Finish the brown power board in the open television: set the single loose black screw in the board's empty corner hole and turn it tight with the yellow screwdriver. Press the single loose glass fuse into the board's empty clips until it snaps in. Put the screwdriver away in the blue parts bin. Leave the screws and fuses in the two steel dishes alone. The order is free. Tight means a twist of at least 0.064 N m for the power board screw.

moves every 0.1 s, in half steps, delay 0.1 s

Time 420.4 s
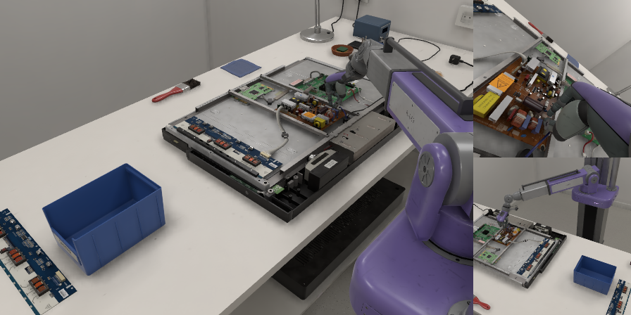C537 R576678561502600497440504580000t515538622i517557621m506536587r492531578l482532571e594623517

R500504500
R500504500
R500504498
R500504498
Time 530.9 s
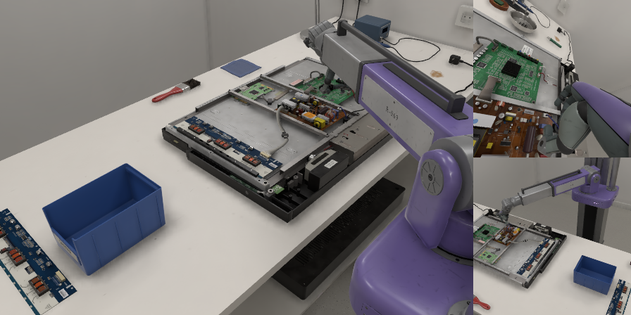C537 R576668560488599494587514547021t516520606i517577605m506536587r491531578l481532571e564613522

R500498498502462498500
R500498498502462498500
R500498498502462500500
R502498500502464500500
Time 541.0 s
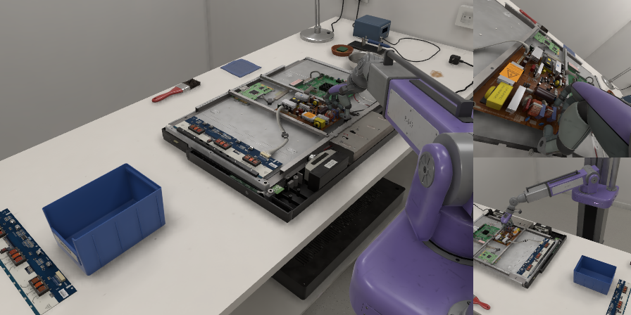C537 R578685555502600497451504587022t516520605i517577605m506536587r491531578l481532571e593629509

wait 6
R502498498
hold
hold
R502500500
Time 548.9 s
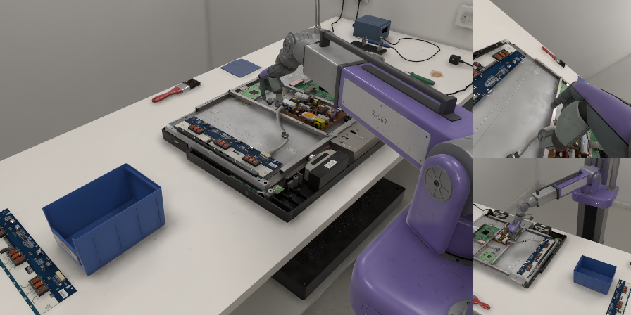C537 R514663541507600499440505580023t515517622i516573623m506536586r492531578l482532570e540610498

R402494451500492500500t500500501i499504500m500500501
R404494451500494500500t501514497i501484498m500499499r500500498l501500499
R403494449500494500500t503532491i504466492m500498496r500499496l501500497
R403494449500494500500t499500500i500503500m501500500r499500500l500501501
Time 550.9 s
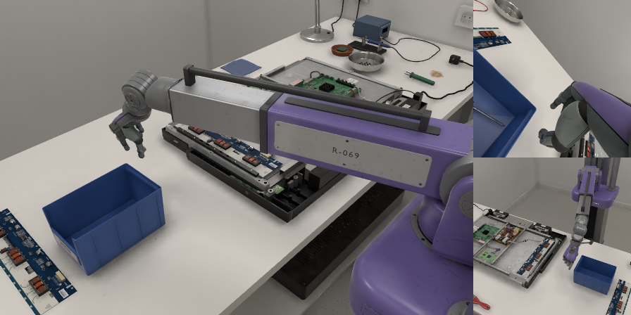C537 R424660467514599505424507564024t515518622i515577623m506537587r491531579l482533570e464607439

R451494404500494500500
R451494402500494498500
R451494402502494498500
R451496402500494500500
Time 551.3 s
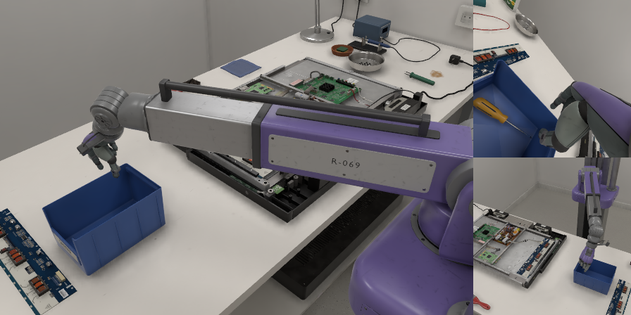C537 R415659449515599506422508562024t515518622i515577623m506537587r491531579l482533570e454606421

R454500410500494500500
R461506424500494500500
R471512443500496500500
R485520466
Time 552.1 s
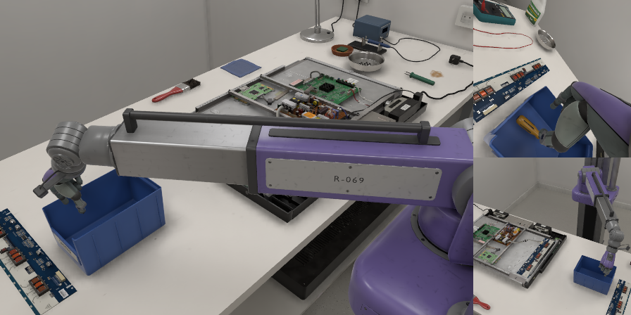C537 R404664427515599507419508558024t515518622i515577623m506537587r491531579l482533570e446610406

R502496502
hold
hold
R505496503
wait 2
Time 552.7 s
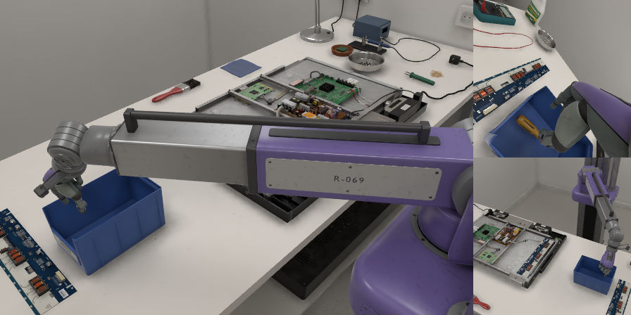C537 R404663428515599507419508558024t515518622i515577623m506537587r491531579l482533570e446610407

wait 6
R502498500
hold
hold
R502510500
R502524500
R500538500
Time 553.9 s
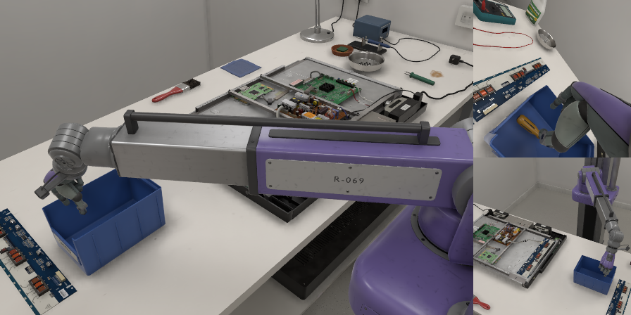C537 R404666428515599507419508558024t515518622i515577623m506537587r491531579l482533570e446612406

R500550500500500498500
R500556500
R500556500500502500500
R502556502
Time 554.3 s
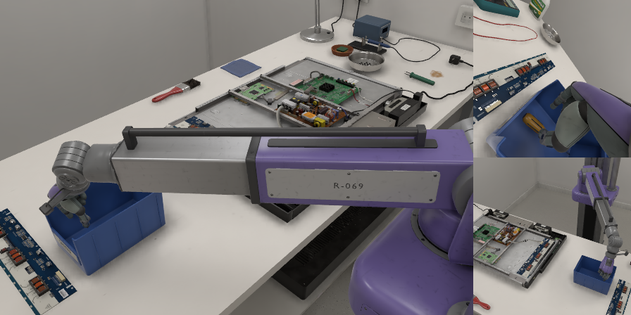C537 R403679428516598507420509559024t515518622i515577623m506537587r491531579l482533570e445622406

R502556502
R502548500
R502540500
R502528500
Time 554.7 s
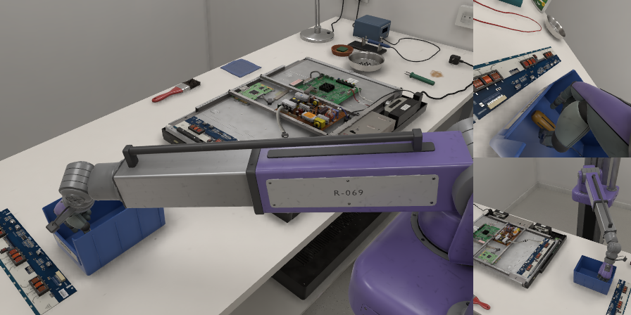C537 R403689428516598507420509559024t515518622i515577623m506537587r491531579l482533570e444632406

R504520501
hold
R502500500
hold
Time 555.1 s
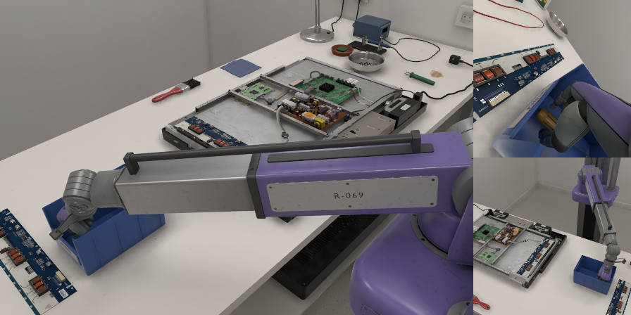C537 R403692428516599507420509559024t515518622i515577623m506537587r491531579l482533570e444634407

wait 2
R502500502
R502504502
R502506502
R502506500
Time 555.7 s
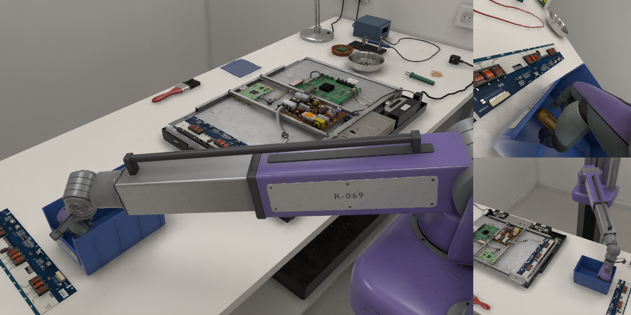C537 R403693428516599507420509559024t515518622i515577623m506537587r491531579l482533570e444635407

R502506500
R502504502
R502504502
hold
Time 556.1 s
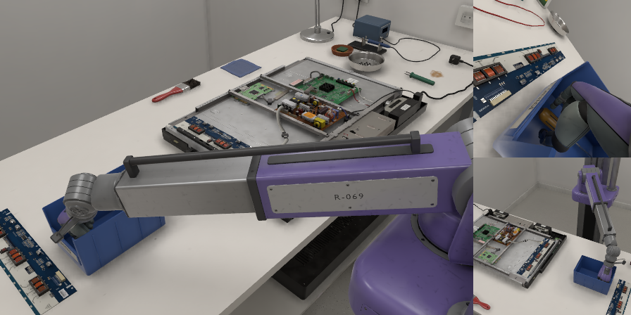C537 R403694428516599507420509559024t515518622i515577623m506537587r491531579l482533570e444636407

R502500500
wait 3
Rt500504500i500496500
Rt500506500i500495500
hold
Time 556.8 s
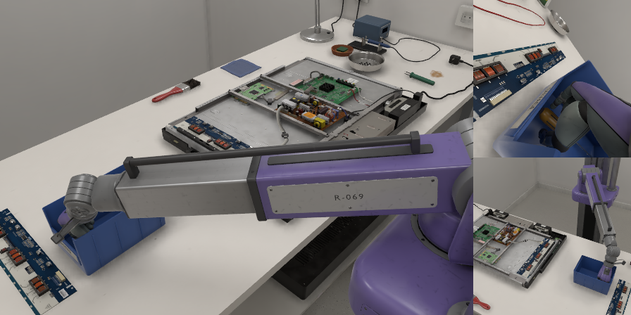C537 R403695428516599507420509559020t515521622i515575623m506537587r491531579l482533570e444637407

Rt500504500i500496500
Rt500503500i500497500
Rt500503500i500496500
Rt500504500i500496500
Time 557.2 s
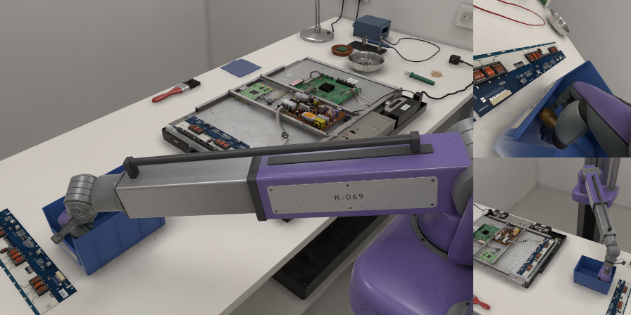C537 R403695428516599507420509559014t515524622i516571623m506537587r491531579l482533570e444637407

Rt500504500i500496500
Rt500504500i500496500
Rt500504500i500495499
Rt500504499i500495499r500500499
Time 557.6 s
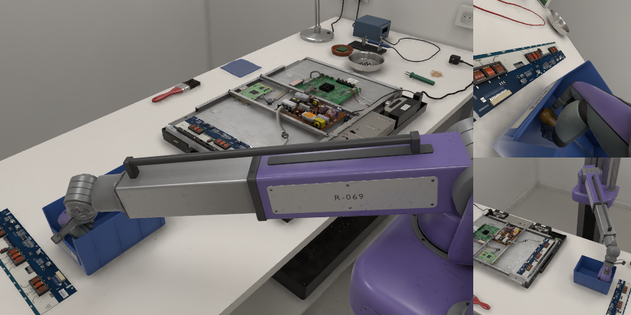C537 R403695428516599507420509559009t515528622i515567623m506537587r491531579l482533570e444637407

Rt501511496i501488498m500498496r500499496l501499498
Rt502518493i503483496l501499496
Ri503482496m500498496r501499496l502499496
Rt502518494i503482496m500498496r501499496l502500496
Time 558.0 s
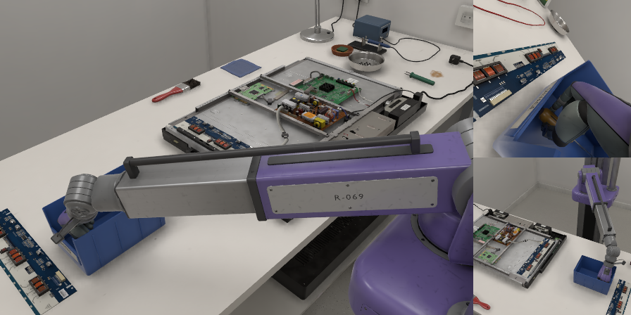C537 R403695428516599507420509559006t515529622i516565623m506535583r491531576l482532567e444637407

Rm501498496r500499496l502500496
Rm501499496r500499496l501499496
Rt502519493m501499496r500499496l501499496
Ri502485496m500499496r500499496l500499496
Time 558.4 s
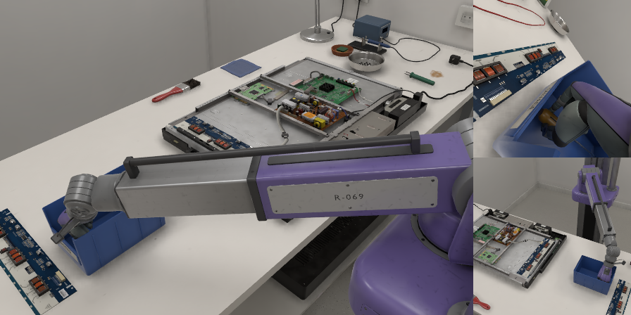C537 R403695428516599507420509559005t515528622i516563622m507533578r492529571l484531562e444637407

R502492500502500500500t502516495i501489497m500499496r500499496
R504482499504500499500t501513496i500492498m500499496r500499496l500500497
R504466501510498498500t501511497i500494499m500499496r500500496
R504452501513496495500t501510497i501495499r500500496
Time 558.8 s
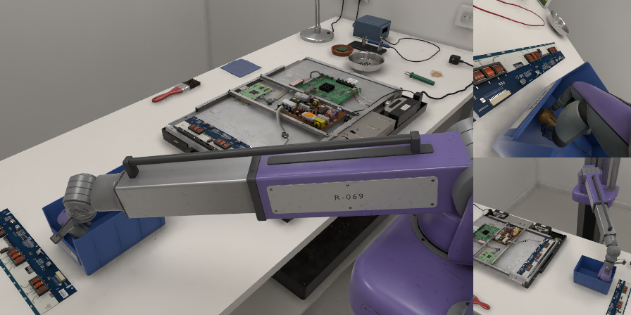C537 R403692428517598510419508559005t515528622i516563622m507532574r492528567l483530558e444634405

R505444503517496492500t501509497i501496499m500501498
R508444507517498492500t501508498r500501498l501500501
R510446510517500494500i500497499m500501501l501500502
R513448512517500494500t500507498m500500502r500501500l500500503
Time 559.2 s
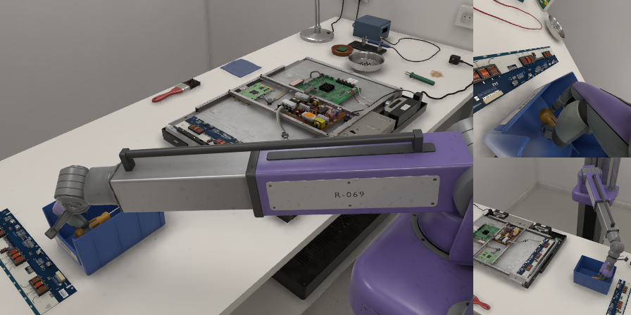C537 R404681429521596521419505558005t516528622i516564623m507533572r492529565l483531557e444626402

R515450513519500492500t500506498m500500503r499501501l500500504
R516450517519500492500
R519454521518500490500m500501502r499500501
R520456524516500490500t500505499m500501502l501501503
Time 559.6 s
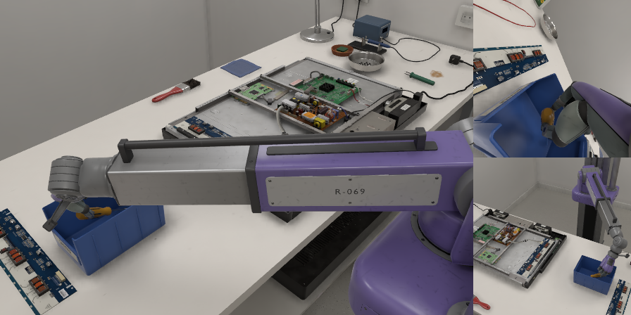C537 R408670434527590535419502558005t516529622i515564623m507533575r492530568l483530560e444620400

R520460524517502492500
R519468523515502493500
R516476517511502494500r500500499
R514482516507502496500m500500501
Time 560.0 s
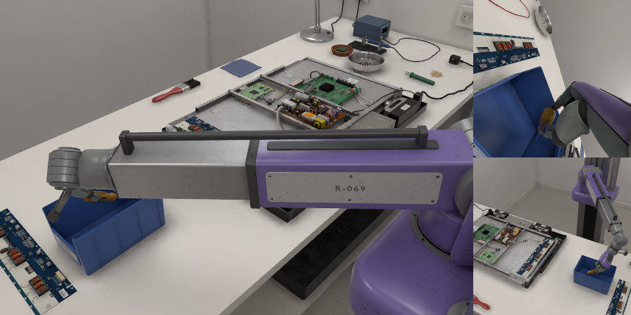C537 R411664438531585543419500559005t516529622i515564623m507533576r492530569l483531561e445616400

R510488510505500497500
hold
hold
hold
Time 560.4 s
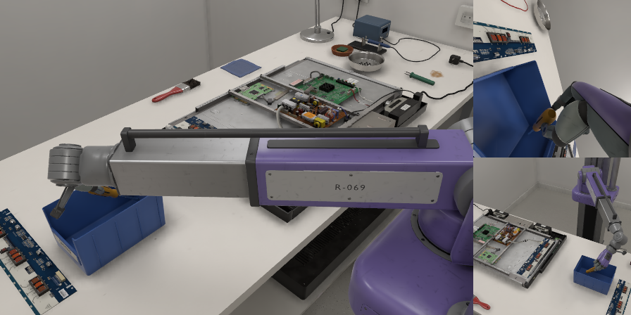C537 R413662440533583545420500559005t516529622i515564623m507533577r492530569l483531561e445616400

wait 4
Rt499504499i500497500m500500501r499500500l500500502
hold
hold
Rm500500501l501500502
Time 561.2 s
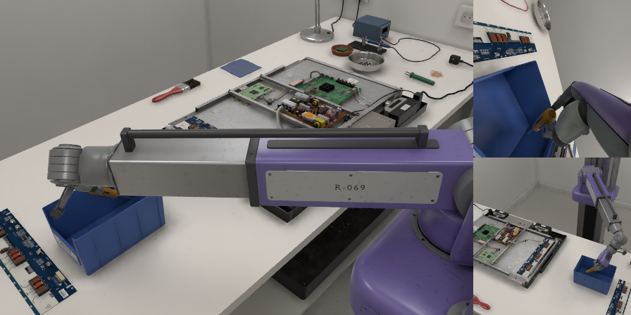C537 R413662440533583545420500559005t515529622i515564623m507533578r491530570l482531562e445616400

Rr501500500
hold
hold
Ri501498500m500501501l501501502
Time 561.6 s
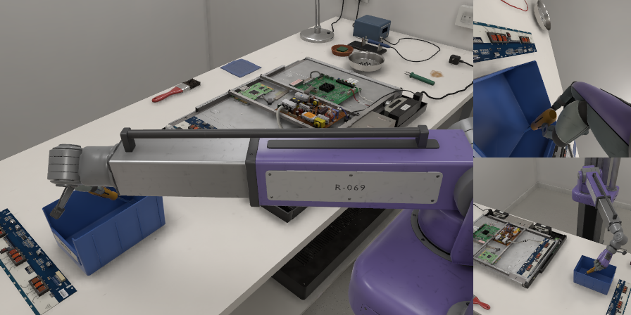C537 R413662440533583545420500559005t515529622i515564623m507533578r492530571l483531563e445616400

hold
Ri500498500r499500500
Rt500503499
Rm499500501
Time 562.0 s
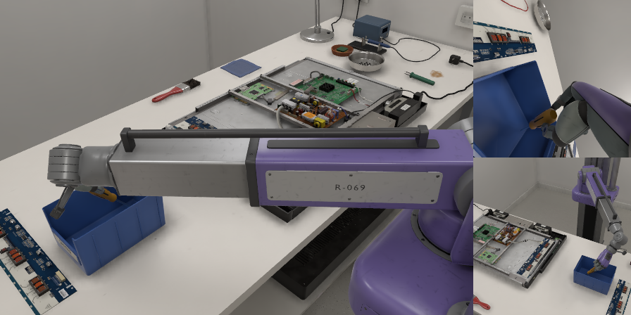C537 R413662440533583545420500559006t515529622i516565623m507534579r492530572l483531564e445616400

hold
hold
Rt501512497i502490498m500500501l500500502
Rt502523491i503478493m500500499r500500498l501500500
Rt504533484i506466487m501499496r500499496l501500498
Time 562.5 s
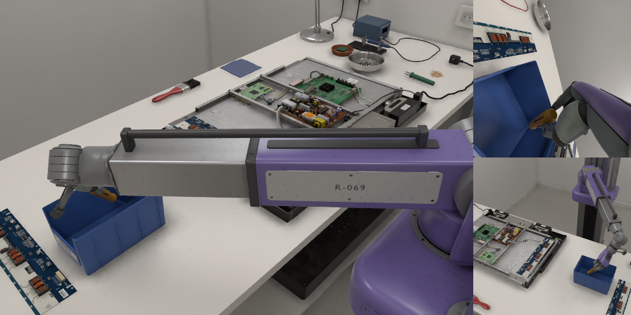C537 R413662440533583545420500559004t515530621i515564622m506534580r491530572l482531564e445616400

Rt504533483i506466486l502500496
Rm500499496r500499496l501500496
Rt504532484i506466486m500499496r500499496l501500496
R502494500m500499496r500500496
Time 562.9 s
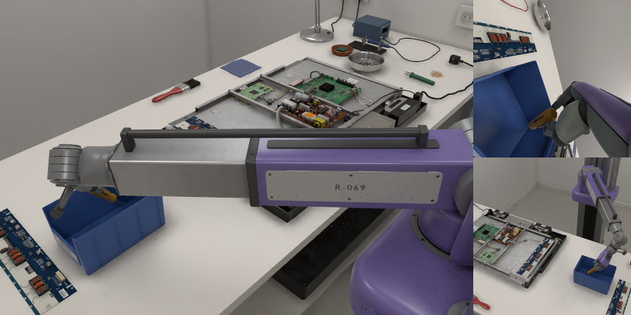C537 R413662440533583545420500559002t515532621i516564623m507533575r492529568l483531560e445616400

R500476498m500499496r500500496l501500498
R497450495
R497420495m500500497r500500497
R499400496
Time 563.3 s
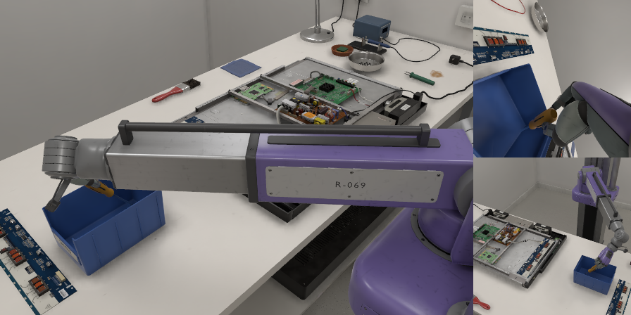C537 R412650439533583545420500559002t515531621i516564622m507532571r492529565l483531557e445608399

R504390501
R510392508500502502500
R523404520501506504500
R538420533499512506500
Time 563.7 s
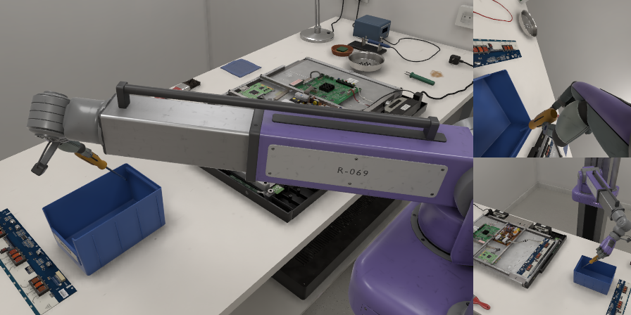C537 R414629442533584544421498562002t515531621i516564622m507532570r492529565l483531557e446589401

R546444541497520513500
R548460545496526519500
R554474550496530521500
R559480555496532519500
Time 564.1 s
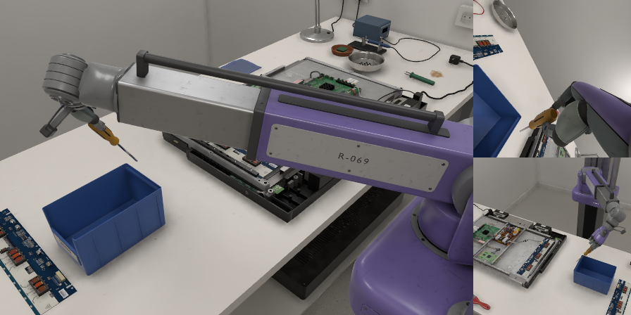C537 R423622450529589536433492574002t515531621i516564622m507532570r492529565l483531557e455581408

R561484557496532519500
R562482558496532521500
R563482554496530521500
R565484556496532521500
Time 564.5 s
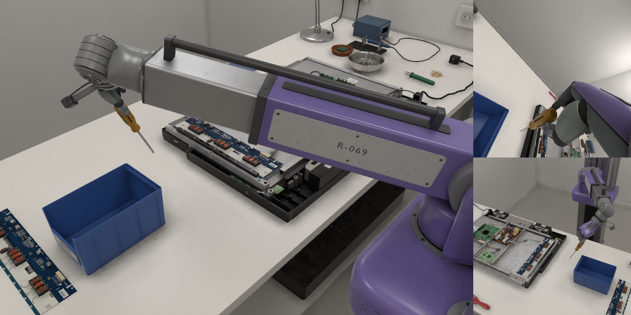C537 R436619462522594527454486588002t515531621i516564622m507532570r492529565l483531557e465579418

R565486556496532519500
R567488553496530519500
R573490554496530521500
R577492555498532519500
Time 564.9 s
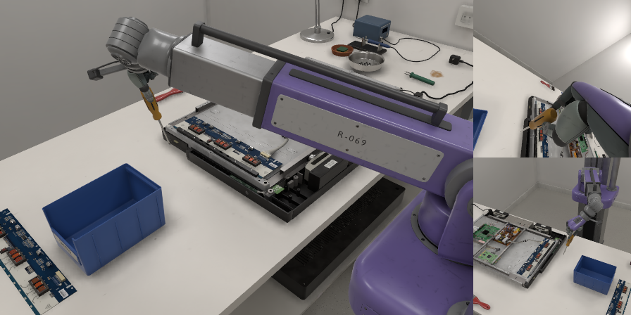C537 R450617473512597519477484596002t515531621i516564622m507532570r492529565l483531557e476577428

R581496554500534518500
R583498552500532518500
R585500552500532518500
R585500552500534518500
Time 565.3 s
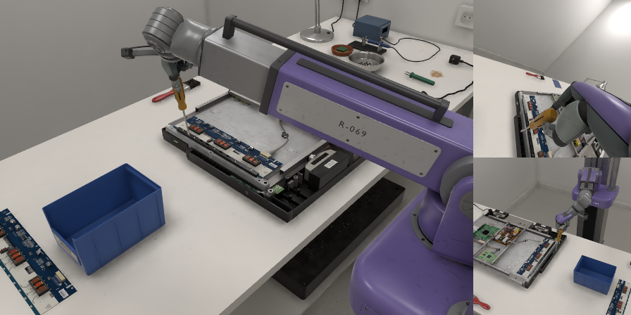C537 R466617485503599516503483599002t515531621i516564622m507532570r492529565l483531557e489577437

R585500552500534518500
R585500552498532519500
R585500552498532519500
R585500552500534518500
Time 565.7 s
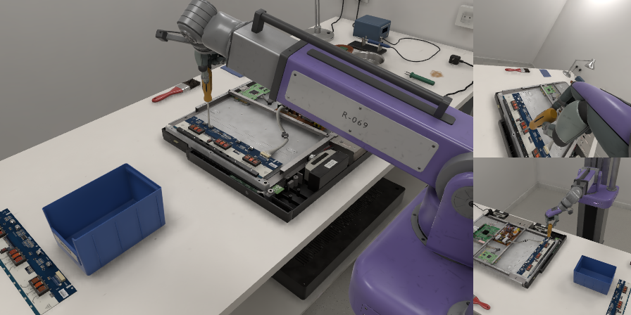C537 R483617496492598515529488595002t515531621i516564622m507532570r492529565l483531557e503577446

R584500550499534516500
R579502545499530516500t506532484
R553500528500518510500
R520498508501508504500
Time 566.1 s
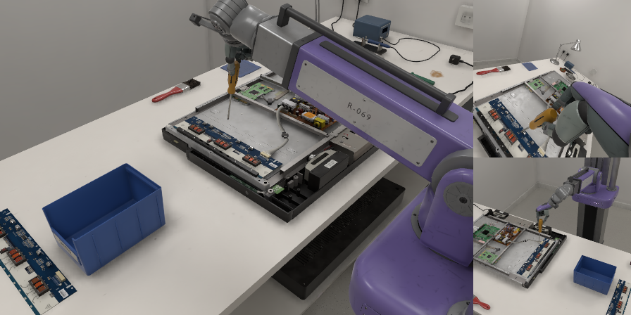C537 R498618505484597517549493587002t516531621i516564622m507532570r492529565l483531557e514578453

hold
hold
hold
hold
R534502517499510506500
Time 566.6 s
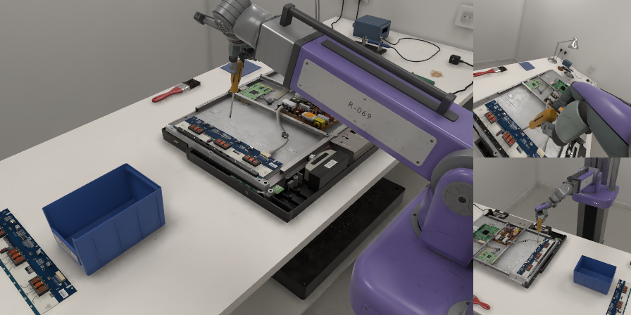C537 R498618505484597518550493586002t517531621i516564622m507532570r492529565l483531557e513578453

R566504533499524515500
R583506535500530520500
R584508529501530522500
R583510525501530522500t503532484
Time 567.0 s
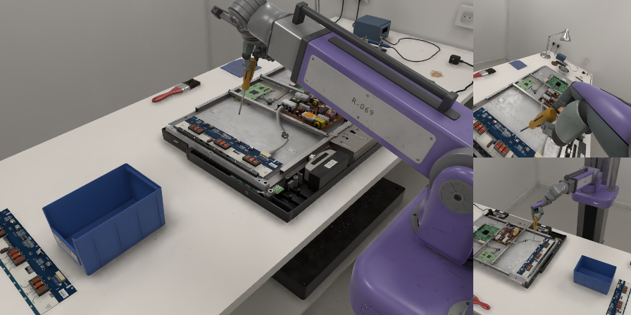C537 R513619512475594521566501575002t517531621i516564622m507532570r492529565l483531557e526579459

R583512523501530522500
R582512521501530522500
R584512521501532522500
R585512523500532520500
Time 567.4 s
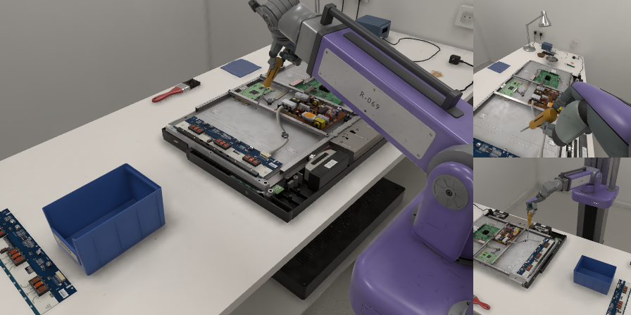C537 R528622516465590527578512561002t516531621i516564622m507532570r492529565l483531557e540581462

R583514523500530520500
R580514528503530522500
R580514530503532522500
R578514530501530522500
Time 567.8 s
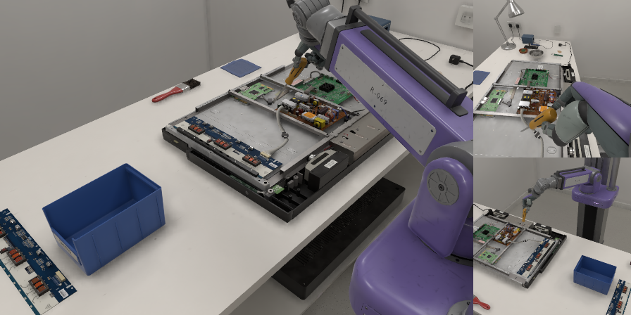C537 R547625523458582538588527539002t516531621i516564622m507532570r492529565l483531557e555583467

R577516527500530520500
R576518523497528523500
R573520517496524528500
R572522513494522530500
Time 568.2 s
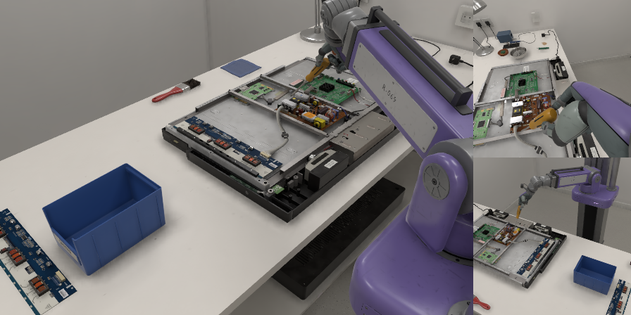C537 R561629528453576545588542523002t516531621i516564622m507532570r492529565l483531557e569586473

R572522509494522528500
R571522505494522528500
R570524501492522528500
R571526499492522530500
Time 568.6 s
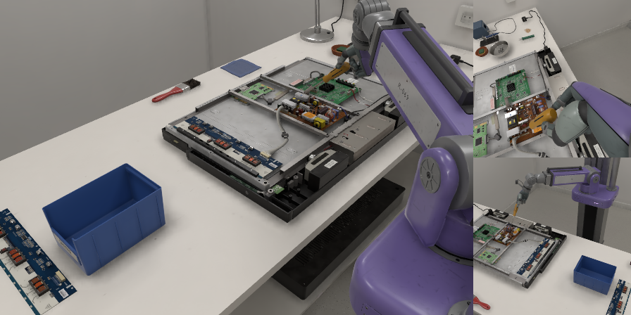C537 R576633530445566550579561507002t516531621i516564622m507532570r492529565l483531557e585589476

R569526500494522530500
R566526494494522530500
R562528493492522528500
R556532492492522528500
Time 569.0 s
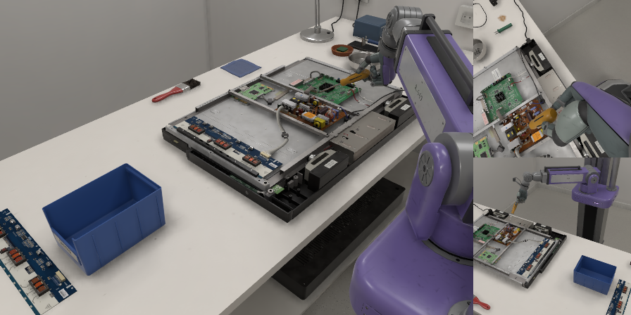C537 R592640530439555557561579490002t516531621i516564622m507532570r492529565l483531557e601594476

R548536496494520528500
R545544501497512517500
R540548506
R525532503
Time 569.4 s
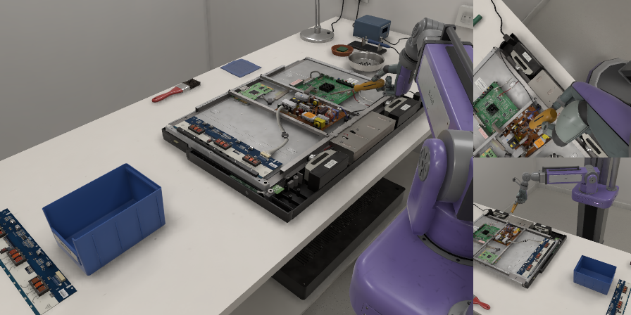C537 R601648530438548562548586482002t516531621i516564622m507532570r492529565l483531557e612602477

R508510500
hold
hold
hold
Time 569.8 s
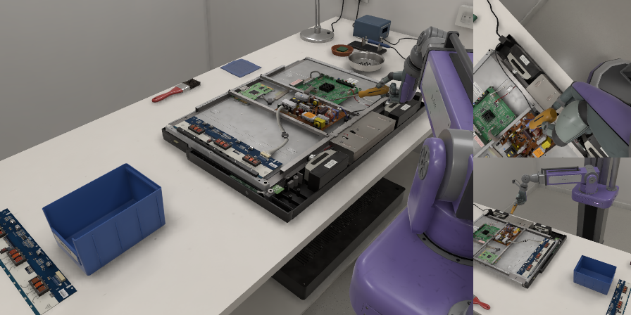C537 R603650530438548562549585482002t516531621i516564622m507532570r492529565l483531557e613603477

hold
R498500498t503531484
hold
hold
hold
